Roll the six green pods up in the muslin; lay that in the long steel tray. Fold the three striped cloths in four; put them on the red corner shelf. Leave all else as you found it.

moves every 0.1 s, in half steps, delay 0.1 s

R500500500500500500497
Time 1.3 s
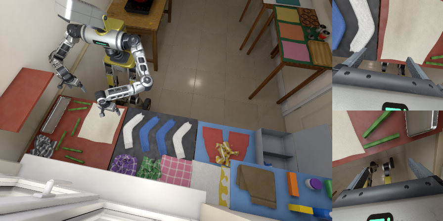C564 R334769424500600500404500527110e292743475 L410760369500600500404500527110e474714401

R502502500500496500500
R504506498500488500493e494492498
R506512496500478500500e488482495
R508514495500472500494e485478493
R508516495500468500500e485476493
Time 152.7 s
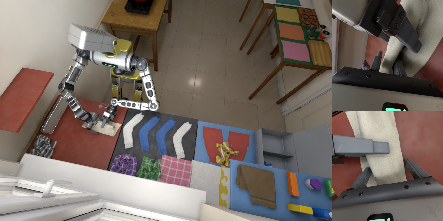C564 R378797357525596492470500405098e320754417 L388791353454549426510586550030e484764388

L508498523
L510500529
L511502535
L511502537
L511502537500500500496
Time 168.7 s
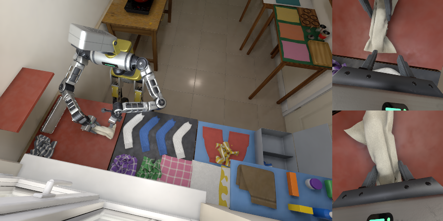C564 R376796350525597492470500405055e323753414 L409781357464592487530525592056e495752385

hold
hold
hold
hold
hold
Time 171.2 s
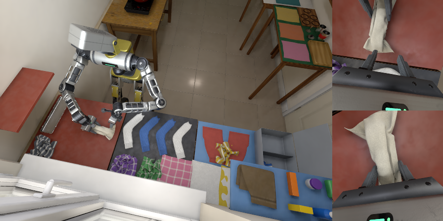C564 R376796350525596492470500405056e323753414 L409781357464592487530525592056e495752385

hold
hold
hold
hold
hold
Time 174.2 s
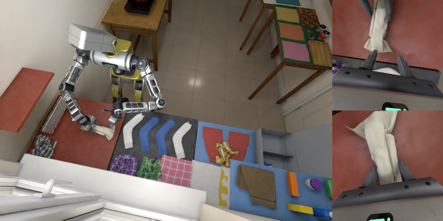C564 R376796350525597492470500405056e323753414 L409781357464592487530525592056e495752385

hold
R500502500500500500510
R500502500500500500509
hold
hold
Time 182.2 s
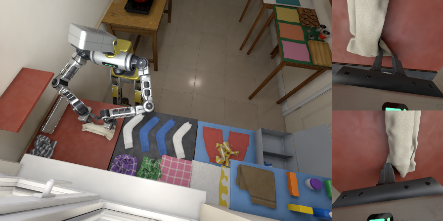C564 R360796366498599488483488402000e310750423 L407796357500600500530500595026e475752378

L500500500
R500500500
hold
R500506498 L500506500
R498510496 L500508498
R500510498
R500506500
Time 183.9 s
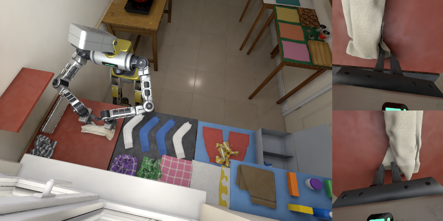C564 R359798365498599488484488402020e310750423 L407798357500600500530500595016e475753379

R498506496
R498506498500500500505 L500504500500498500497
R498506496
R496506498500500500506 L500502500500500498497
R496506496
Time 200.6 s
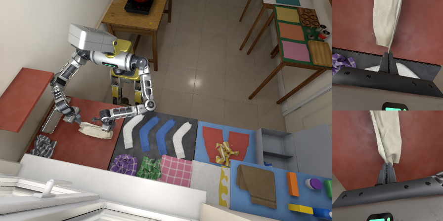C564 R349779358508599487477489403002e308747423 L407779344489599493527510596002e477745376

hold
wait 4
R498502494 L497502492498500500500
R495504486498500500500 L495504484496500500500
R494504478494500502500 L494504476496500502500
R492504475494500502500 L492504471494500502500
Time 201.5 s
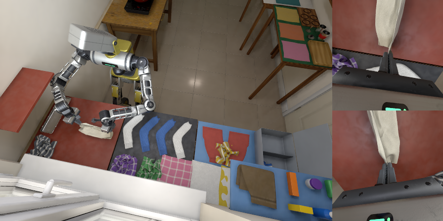C564 R348779356508599486477488403002e308747422 L407779342489599491527512596002e476744376

R490506475494500502500 L492506469494500502500
R490510475494500500500 L492508471494500500500
R492512475494500500500 L492510471494500500500
R492514473492500503500 L492514471494500502500
R492518475 L492518475494500502500
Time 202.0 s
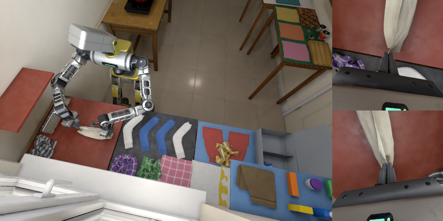C564 R346782348506598481477483404002e310747421 L404782334487598486527517595002e473744375

R494520476494500500500 L494520476494500502500
R494520476494502500500 L494522476494500502500
R494522478494502502500 L494524478494500500500
R495526480494500502500 L495524482494500500500
R495526484 L495526484
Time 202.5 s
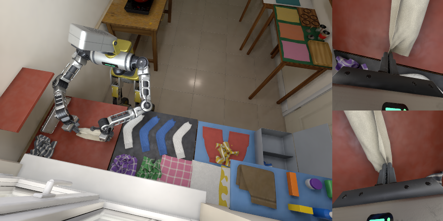C564 R344788342505597476477477405002e312748420 L403788327486597481527522594002e471746375

R495520490498500500500 L497522488
R498516494 L499514492498500500500
L498506496
R500502498
hold
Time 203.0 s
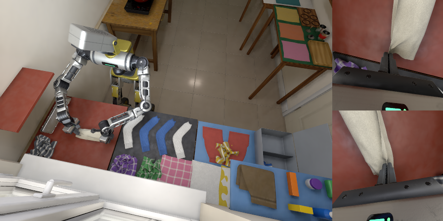C564 R344792340505597474477476406002e313750420 L402792325486597479526524593002e470747376

hold
hold
hold
hold
hold
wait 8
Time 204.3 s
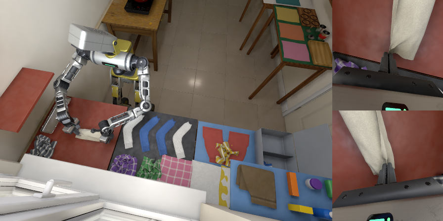C564 R344792340505597474477476406002e313750419 L402792325486597479526524593002e470747376

hold
hold
hold
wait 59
R500500494498498500500 L500500498500498500500
R497500488 L500502494
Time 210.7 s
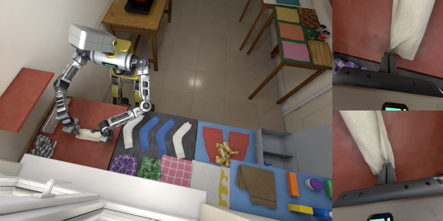C564 R344792340505597474477476406002e313750419 L402792325486597479526524593002e470747376

R497500482498496500500 L497502488498496500500
R494500476498494502500 L495502486498494502500
R494502474498494502500 L497502486498494502500
R496502474498494500500 L497504486496494500500
R494504476496494500500 L497506486496492500500
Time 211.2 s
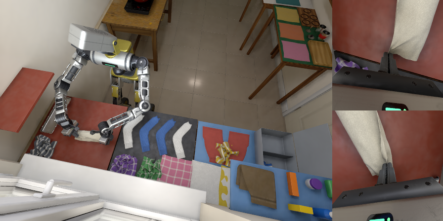C564 R342792334505596473481475405002e316748417 L401792322486596478522525594002e468747376

R494506478496496500500 L497506488498492500500
R497506482498496500500 L497506490498494500500
R497504486 L499504492498496500500
hold
hold
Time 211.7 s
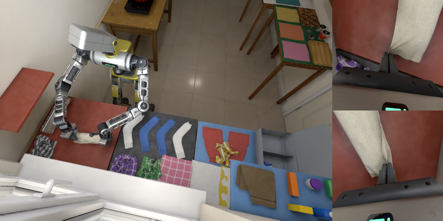C564 R341793329507596472485473405002e319747414 L401794319487596474517528595002e466747376

hold
hold
R500500500500500500510 L500500498500498500507
R500498500498498500516 L502500498500498500516
R498494500 L504496498
R496488502500500500507 L506488498500500500504
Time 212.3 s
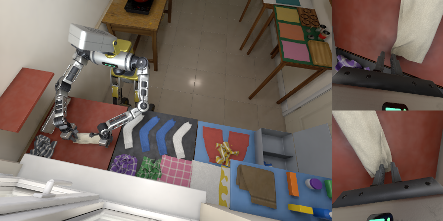C564 R341793329507596471486472405018e319747414 L401794319487596474516528595018e465747376

R498474506504498498500 L512476499500500502500
R503462508507494491510 L520464501500502504500
R513460507509492487500 L528454500502502506500
R521466508509492485512 L534446499502500506500
R529478506509492485500 L544442499498496504500
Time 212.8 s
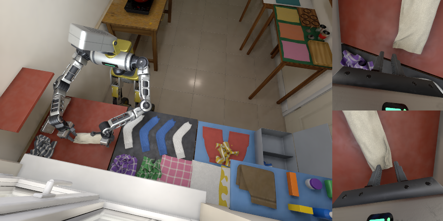C564 R342786330513596476488477403035e318744413 L405786318484596475516527595022e471745375

R530490504509492485512 L558442500496492502503e556476502
R532496502507494485500 L572444499494488498500
R534496501505494488512 L580444498494484496500
R536500503507494487500 L582444498494484496500
R538502503507494485512 L584444496494484498500
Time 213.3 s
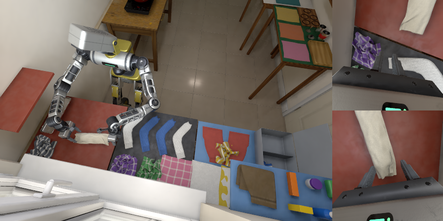C564 R350782331527595484492486401071e322743410 L422770318486594469507532595025e486739376

R544506501509496485500 L584444496494484498500
R552512500509496485512 L582444498492482497500
R554514500509496485500 L584446502492482497500
R550516500509498485505 L587448504494484496500
R540510501507498489500 L589452507494486496500
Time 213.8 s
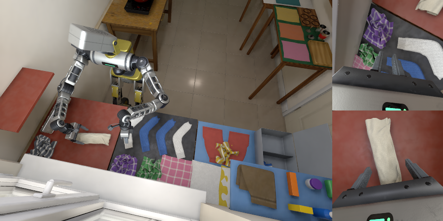C564 R363784332541591493495495400095e330743406 L446754318494592461492539592025e500733381

R528508500506498494500 L583458512494486498500
R514504499 L551476508
R504502500500500498500 L514494503
hold
hold
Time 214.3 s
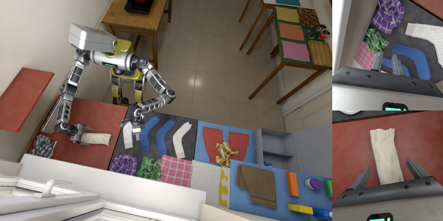C564 R370786332546589498496499400100e335743405 L462746320498590457484543589025e510730387

L541482507498492498500
L579466516494486496500
L594460521494486498500
L592462519494486498500
R500500500 L590460517494486496500
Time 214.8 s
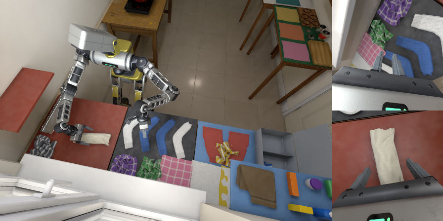C564 R370786332547588498496499400100e335743405 L476740323503589454478546586025e517727393

L590460519494486496500
L592460519494486498500
L592460519494486498500
L592460519494486498500
L592462519494486496500
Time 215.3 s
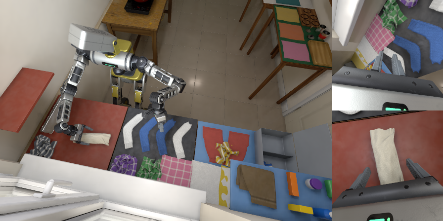C564 R370786332547588498496499400100e335743405 L501729328511585449468551579025e528723405

L592460519494484496500
L592460519494484498500
L590460521494486498500
L590462521494486496500
L588462528494484496500
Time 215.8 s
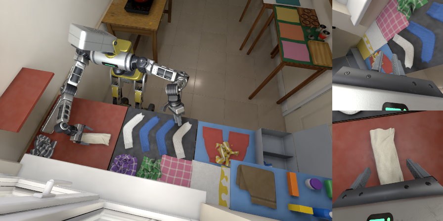C564 R370786332547588498496499400100e335743405 L527718334520582447458557571025e533719415

L587462534492484497500
L583462544492484497500
L580464550494484496500
L578464554494484498500
L578464554492484499500
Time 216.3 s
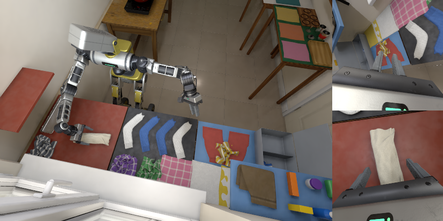C564 R370786332547588498496499400100e335743405 L550707344531578445450562560025e536717424

L578466554494484496500
L576464555494484496500
L576464555492484497500
L576464557492484497500
L578464556494484496500
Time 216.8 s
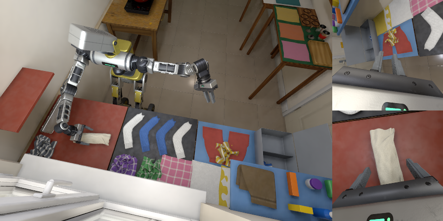C564 R370786332547588498496499400100e335743405 L572697360540573445443567548025e538716430

L578464554494484496500
L578466552494484496500e482490445
L574468551494484496500e478474447
L557472542496486498500e481468465
L540476531498490498500e484470477
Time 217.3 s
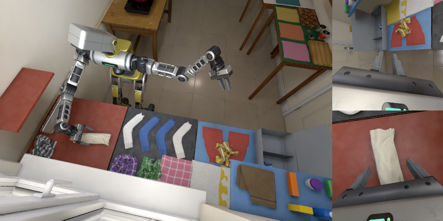C564 R370786332547588498496499400100e335743405 L593688375549569446439571535025e535714419

L521484516498494496500
hold
hold
hold
hold
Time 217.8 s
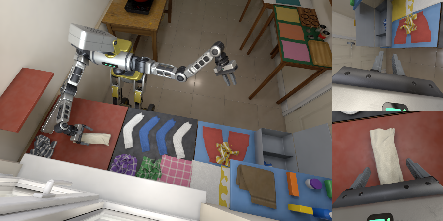C564 R370786332547588498496499400100e335743405 L599685379553567448438572530025e533710416

hold
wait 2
Re512510497
Re520518499
hold
Re510508499
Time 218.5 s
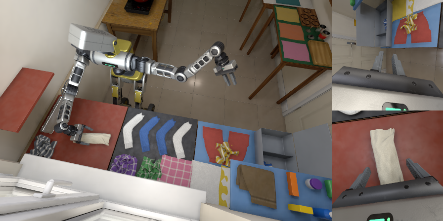C564 R370786332547588498496499400100e337745405 L599685379553567448438573530025e533710416

hold
hold
R500508500
R502516500500500500496
R502524500
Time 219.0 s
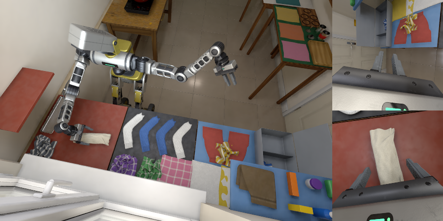C564 R370787332547588498496499400100e339746405 L599685379553567448438573530025e533710416

R502528500500500500496
R504530502
R504528502500502500500
R502524500
R500516500
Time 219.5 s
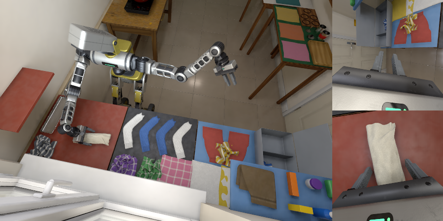C564 R371794332547588498496499400093e340749406 L599685379553567448438573530025e533710416

R500508500
R500502500
hold
hold
R500498500500500500496
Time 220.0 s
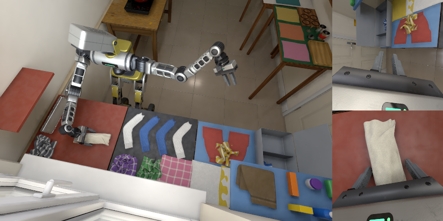C564 R371797332547588497495499400093e340750406 L599685379553567448438573530025e533710416

hold
R500500500500500500496
hold
R500500500500500500495
hold
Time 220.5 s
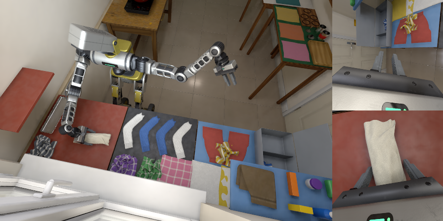C564 R371796332547588497495499400080e340749406 L599685379553567448438573530025e533710416

R500500500500500500496
hold
R500500500500500500496
hold
R500500500500500500496
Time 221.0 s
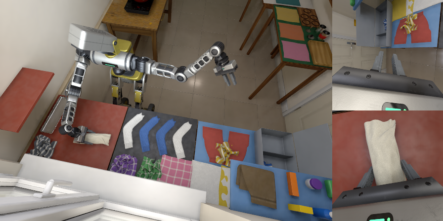C564 R371796332547588497496499400072e340749406 L599685379553567448438573530025e533710416

hold
hold
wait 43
R500500500500500500496
hold
R500500500500500500496
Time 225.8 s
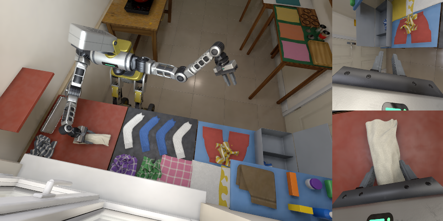C564 R371796332547588497496499400065e340749406 L599685379553567448438573530025e533710416

hold
R500500500500500500496
hold
R500500500500500500497
hold
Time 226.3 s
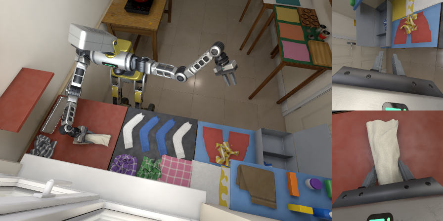C564 R371796332547588497496499400054e340750406 L599685379553567448438573530025e533710416

R500500500500500500496
hold
R500500500500500500496
hold
R500500500500500500496
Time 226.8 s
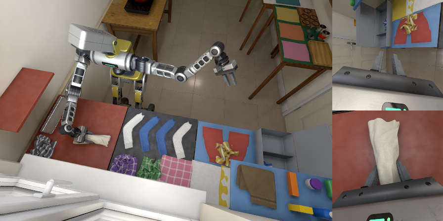C564 R371796332547588497496499400048e340750406 L599685379553567448438573530025e533710416

hold
hold
hold
R500500500500500500496
R500500500500500500505
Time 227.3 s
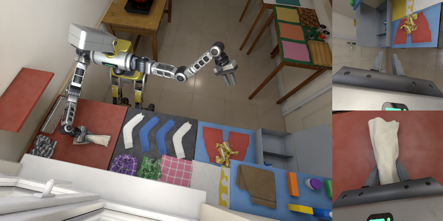C564 R371796332547588497495499400044e340750406 L599685379553567448438573530025e533710416

hold
R500500500500500500505
hold
hold
hold
